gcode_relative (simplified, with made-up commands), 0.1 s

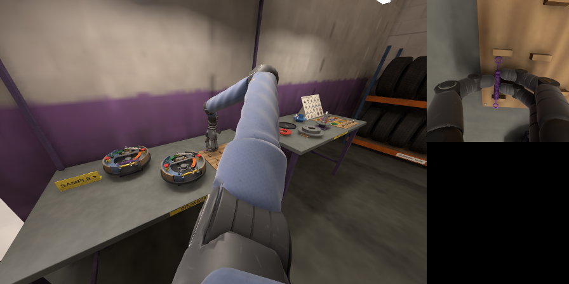R 335 -1039 5, 6 6 -100, -70 71 0, 7, tips 0 -16 160, 15 13 161, -15 13 161. Base. Head -76 27. Camera 74 -99 578, 22 -86 -46, -97 -24 0

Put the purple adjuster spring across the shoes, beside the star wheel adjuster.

G91 G1 X0.0 Y0.0 Z0.0 A0.0 B0.0 C0.0 S4.7
M100 (thumb) 0.0 1.4 -1.8
M100 (index) 0.0 1.8 -1.1
M100 (middle) 0.0 -1.3 -0.7
